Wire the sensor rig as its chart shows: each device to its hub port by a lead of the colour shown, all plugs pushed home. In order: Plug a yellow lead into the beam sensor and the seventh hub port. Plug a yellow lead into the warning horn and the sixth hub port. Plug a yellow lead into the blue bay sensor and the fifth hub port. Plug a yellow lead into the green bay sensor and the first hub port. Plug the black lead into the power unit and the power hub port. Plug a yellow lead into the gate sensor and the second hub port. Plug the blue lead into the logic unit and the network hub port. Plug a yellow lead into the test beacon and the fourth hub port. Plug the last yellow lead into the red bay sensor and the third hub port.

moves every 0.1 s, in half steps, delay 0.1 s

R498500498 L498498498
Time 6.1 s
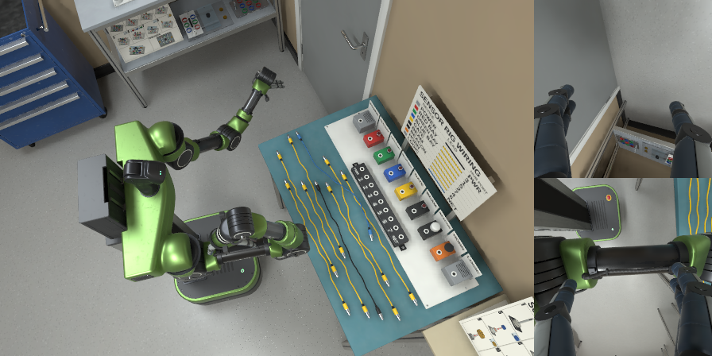C566 R432821324500600500598500520126t500425646i512574647m488574647e483843333 L454938563526588541407533487126t500575645i512426647m488426647e406907476

R498498498 L498496498
R498494498e500496500 L498490498e502492500
R498486496e500488500 L498482498e502484500
R498478496e500480498 L500474498e502476500
R498470496e500472500 L498468498e502468500
R498462498e500464500 L498460498e502460500
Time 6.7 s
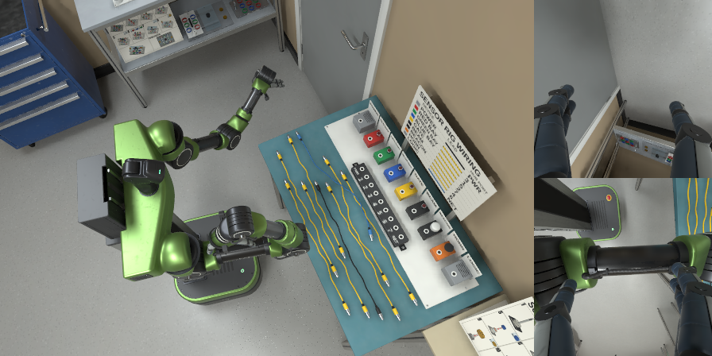C566 R432818324500600500598500520126t500425646i512574647m488574647e483841333 L454935563526588540407533487126t500575645i512426647m488426647e406905477

R498452498e500456500 L498452500e502452500
R498446498e500450500 L498444500e502448502
R498438498e500442500 L500436498e504446502
R498440498e500444500 L500436498e504446502
R498442498e500446500 L500440498e504446502
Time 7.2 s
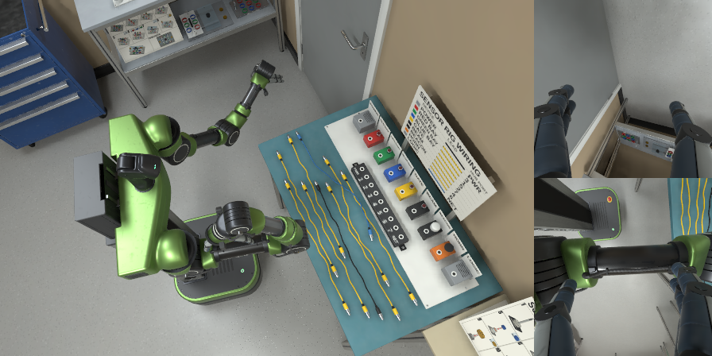C566 R432807325500600500598500520126t500425646i512574647m488574647e483831333 L454924563526588541407533487126t500575645i512426647m488426647e406896477

R498448496e500450500 L498444498e502448500
R498448496e500452500 L498446498e502448500
R496448496e500452500 L498446498e502448500
R496450498e500454500 L498448498e500448500
R498450498e500454500 L498448498e502448500
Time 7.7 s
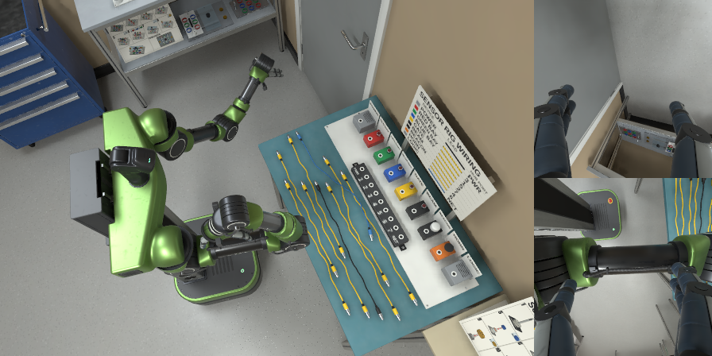C566 R432796324500600500598500520126t500425646i512574647m488574647e483820333 L454913563526588540407533487126t500575645i512426647m488426647e406885477

R498452498e500456500 L498448498e502448500
R498452498e500456500 L498450498e502448500
R498448496e500452500 L498446498e502446500
R498448496e500452500 L498446498e502446500
R498444496e500448500 L498442498e502446500
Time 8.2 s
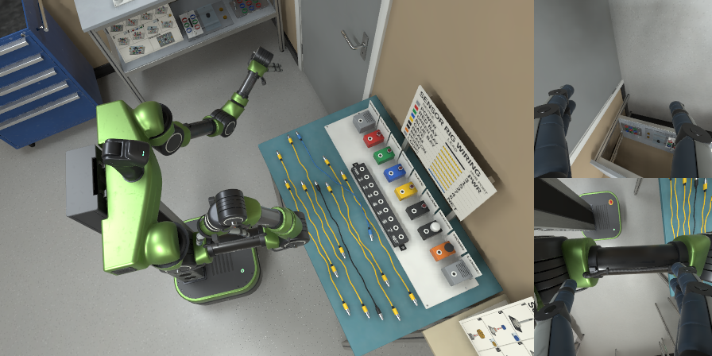C566 R432785325500600500598500520126t500425646i512574647m488574647e483809333 L454902563526588540407533487126t500575645i512426647m488426647e406874477

R498446498e500450500 L500444498e502446500
R498446498e500450500 L500444498e502446500
R498448498e500452500 L500446498e502446500
R496450496e500452500 L498446498e502446500
R496450496e500454500 L498446498e502446500
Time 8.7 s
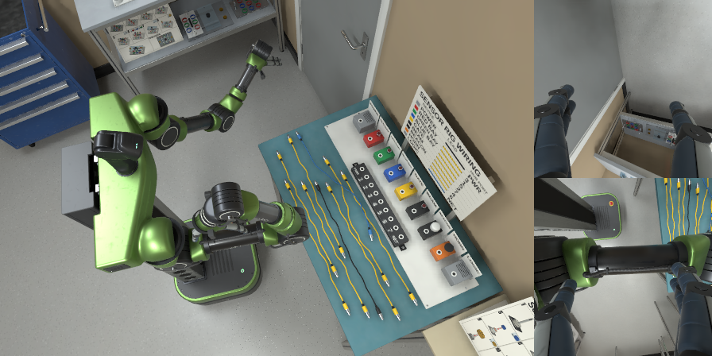C566 R432774325500600500598500520126t500425646i512574647m488574647e483798333 L454891563526588540407533487126t500575645i512426647m488426647e406863477

R496450496e500454500 L498446498e502446500
R498448498e500454500 L498446498e502446500
R498446498e500450500 L498444498e502446500
R498446498e500450500 L498444498e502446500
R498448496e500452500 L498446498e502446500
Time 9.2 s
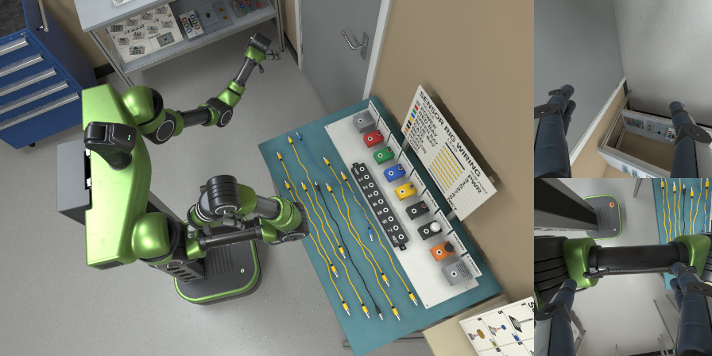C566 R432763325500600500598500520126t500425646i512574647m488574647e483787333 L454880563526588540407533487126t500575645i512426647m488426647e406852477

R498446496e500450500 L498444498e502446500
R498448496e500452500 L498446498e502446500
R498446496e500450500 L498444498e502446500
R498448498e500452500 L498446498e502446500
R496448498e500452500 L498444498e502446500
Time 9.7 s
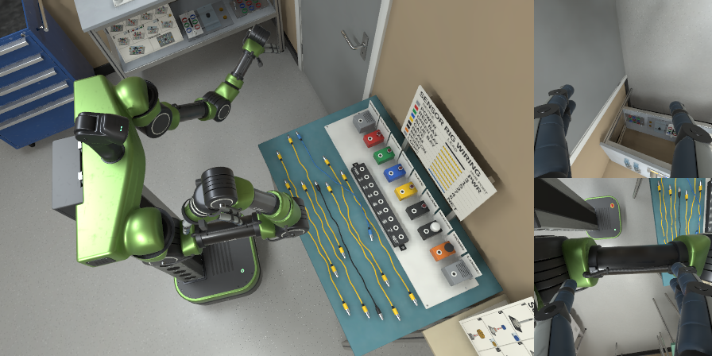C566 R432752324500600500598500520126t500425646i512574647m488574647e483776333 L454869563526588540407533487126t500575645i512426647m488426647e406841477

R496448498e500452500 L498444498e502446500
R496448496e500452500 L498446498e502446500
R498448496e500452500 L498446498e502446500
R498448496e500452500 L498446496e502446500
R498448496e500452500 L498446496e502446500
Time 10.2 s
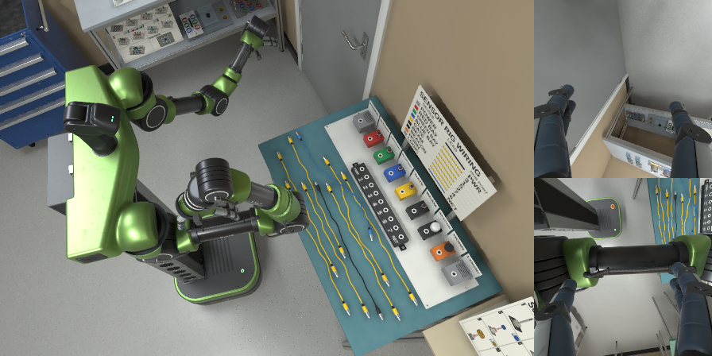C566 R432741325500600500598500520126t500425646i512574647m488574647e483764333 L454858563526588540407533487126t500575645i512426647m488426647e406829477

R498446496e500450500 L498444496e502446500
R498446496e500450500 L498444498e502446500
R498448498e500452500 L498446498e502446500
R496448498e500452500 L498446498e502446500
R496452498e500456500 L498448498e502446500
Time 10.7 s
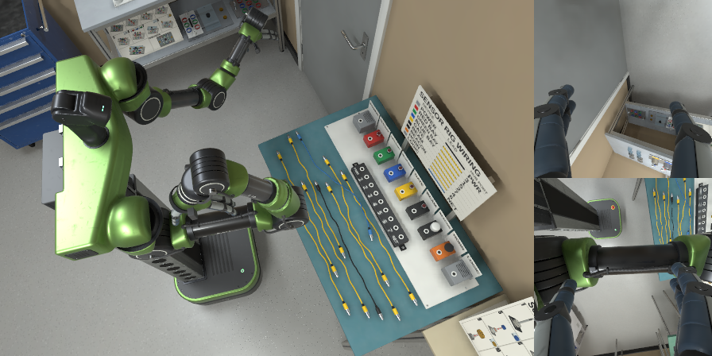C566 R432730325500600500598500520126t500425646i512574647m488574647e483753333 L454847563526588540407533487126t500575645i512426647m488426647e406818477

R496456496e500460500 L498454498e502448500
R498464496e500468500 L498462498e500452498
R498472496e500476500 L498470498e500462498
R498480496 L498478496e502474500
L498486496
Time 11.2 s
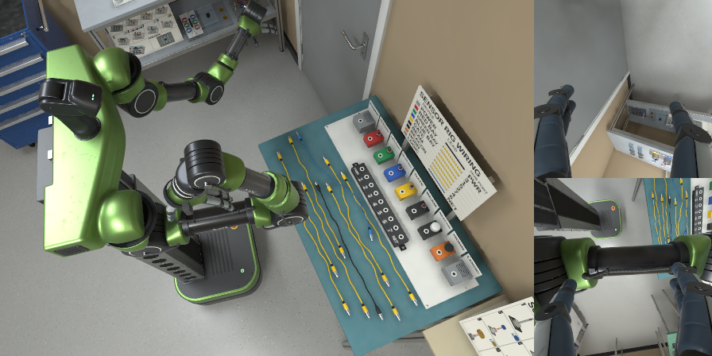C566 R432722325500600500598500520126t500425646i512574647m488574647e483745333 L454839563526588540407533487126t500575645i512426647m488426647e405808477

hold
L498494498
hold
hold
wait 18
R500498496499502508500t500506500i500494500m500494500 L486502497t500493500i500507500m500507500
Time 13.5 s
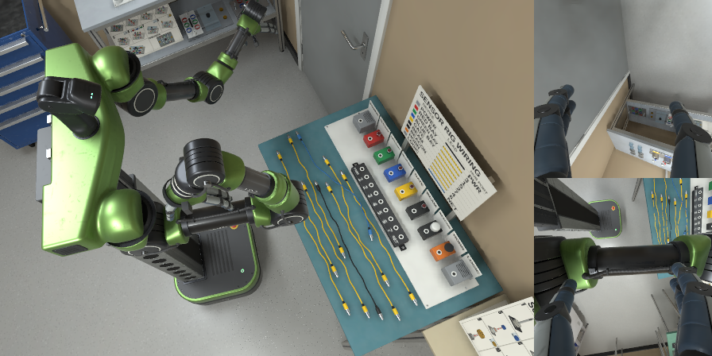C566 R432721325500600500598500520126t500425646i512574647m488574647e483743333 L454838563526588540407533487126t500575645i512426647m488426647e405807476

R506498494499502520500t500512500i500488500m500488500 L470510498t500488500i500512500m500512500
R513498491496504536500t500511500i500489500m500489500 L446518498500502502500t500489500i500511500m500511500
R517498489495506548500t500511499i500490499m500490499 L428526495498502504500t500489500i500511500m500511500
R523498485494508562500t500511499i500490499m500490499 L406532492498502504500t500489500i500511500m500511500
R529496484493508574500t500511500i500489500m500489500 L389540487498502506500t500489500i500511500m500511500
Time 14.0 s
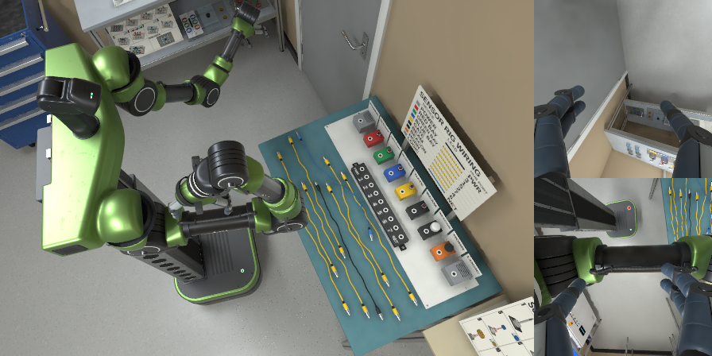C566 R434720324479598498596521518101t500440646i512558647m488558647e482751331 L445842563525588540406532487101t500560646i512441647m488441647e401810475

R535498480495510582500t500512500i500488500m500488500 L377542480498502506500t500489500i500511500m500511500
R537498478496512586500t500513496i500487496m500487496 L376540472496502506500t500489498i500511497m500511497
R540500477498514586500t500512492i500488492m500488492 L376538466496502506500t500489493i500511492m500511492
R542500475500514584500t500514485i500486485m500486485 L376536460495502508500t500488487i500513486m500513486
R544500473502514584500t500512488i500489488m500489488 L377534452493502508500t500488486i500512487m500512487
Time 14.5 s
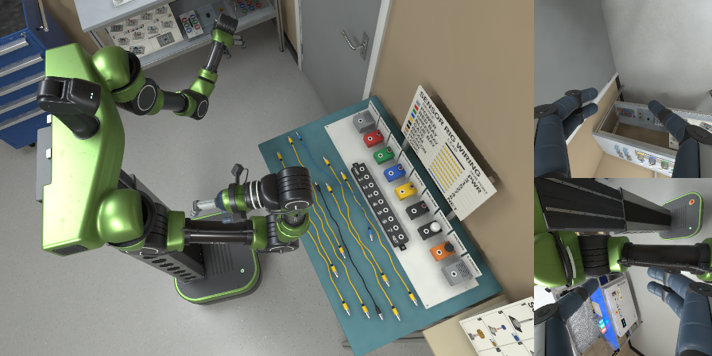C566 R441719320427568499567573509061t500460640i512538641m488538641e476776322 L420850558522590537405528488064t500542642i512460641m488460641e388819467

R546500471504516584500t500511492i500490492m500490492 L379532444491500507500t500489491i500511492m500511492
R550502469506516585500t500510497i500490497m500490497 L384530438491500507500t500489496i500510497m500510497
R552502467509518583500t500506499i500489499m500489499 L386528432489500507500t500490498i500511499m500511499
R555502463513520583500t500505500i500495500m500495500 L391524425489498507500t500494499i500506499m500506499
R555502461515522583500t500505500i500496500m500496500 L393522419488498507500t500494500i500505500m500505500
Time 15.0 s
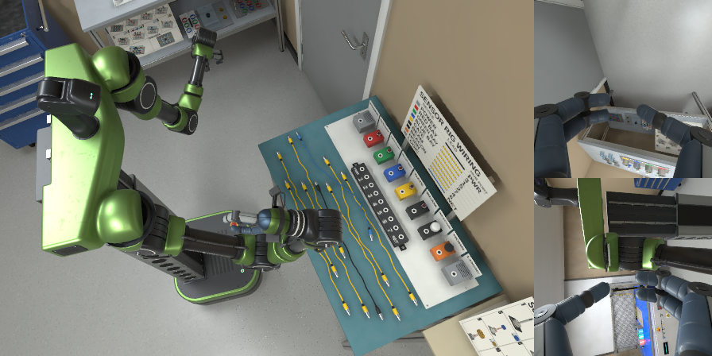C566 R451718315401512511513599508029t500476629i512521630m488521630e462798314 L395857546518593531403523487029t500524630i512478631m488478631e377827454

R557504460515522583500t500503499i500499500m500499500 L397518413488498507500t500497499i500502499m500502499
R559504458517522581500t500508496i500494498m500494498 L402516407486498507500t500492496i500506498m500506498
R563504454517524581500t500503499i500498500m500498500 L408512402486496505500t500497498i500502499m500502499
R565506452519526579500t500506497i500495498m500495498 L414510400484496505500t500494497i500504498m500504498
R568508448519528579500t500498502i500501501m500501501 L424506403486496503500t500503502i500499501m500499501
